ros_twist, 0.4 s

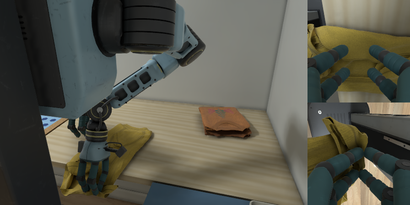R 92 -54 13, -35 1 -94, -94 2 35, 0, tips 19 -1 131, 19 14 131, -19 7 133, -19 -7 133. L 243 48 94, 1 0 -100, 100 -3 1, 26, tips 19 21 131, 19 -22 131, -19 -21 131, -19 21 131. Base. Camera -328 -364 465, 89 27 -38, 28 -96 -2

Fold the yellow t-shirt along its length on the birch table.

right_twist: {linear: {x: 0.000, y: 0.000, z: 0.000}, angular: {x: 0.00, y: 0.00, z: 0.00}}
right_gripper: {position: 0.000}
right_thumb: {thumb_x: 0.000, thumb_y: 0.000, thumb_z: 0.000}
right_index: {index_x: 0.000, index_y: 0.000, index_z: 0.000}
right_middle: {middle_x: 0.000, middle_y: 0.000, middle_z: 0.000}
right_ring: {ring_x: 0.000, ring_y: 0.000, ring_z: 0.000}
left_twist: {linear: {x: 0.156, y: -0.028, z: 0.002}, angular: {x: -0.01, y: -0.24, z: -0.04}}
left_gripper: {position: 0.026}
left_thumb: {thumb_x: 0.000, thumb_y: 0.000, thumb_z: 0.000}
left_index: {index_x: 0.000, index_y: 0.000, index_z: 0.000}
left_middle: {middle_x: 0.000, middle_y: 0.000, middle_z: 0.000}
left_ring: {ring_x: 0.000, ring_y: 0.000, ring_z: 0.000}
cmd_vel: {linear: {x: 0.000, y: 0.000}, angular: {z: 0.000}}
